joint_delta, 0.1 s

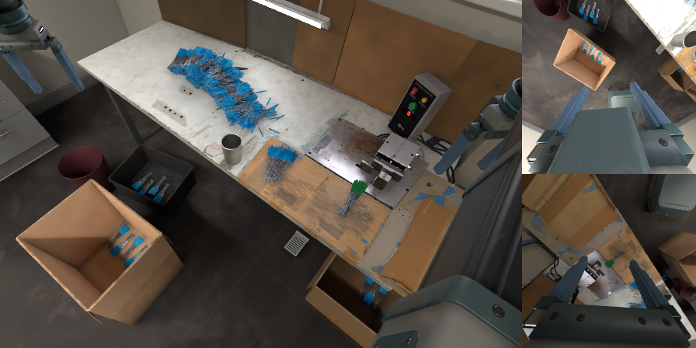R joints 46 115 143 0 -90 -48, 505 -648 1154, 0 0 -100, -3 100 0, 80. L joints 0 181 161 0 -90 0, 794 170 1154, 0 0 -100, 0 -100 0, 80. Torso joints 904. Camera 236 -226 1571, 56 -8 -83, -10 -99 2

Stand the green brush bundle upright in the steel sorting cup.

R494501500497511446500
